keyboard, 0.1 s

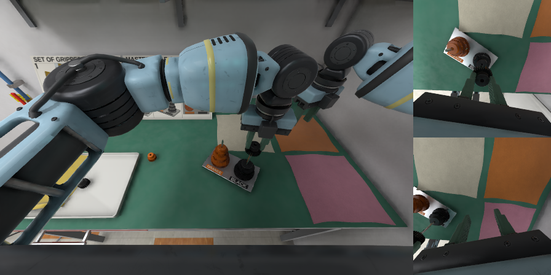R 319 311 353, 0 100 0, 94 0 34, 53. L 141 314 249, 0 100 0, 98 0 -18, 28. Base. Head 0 49. Camera 1313, 0 75 66, 100 0 0

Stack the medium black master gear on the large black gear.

L> f2 x28
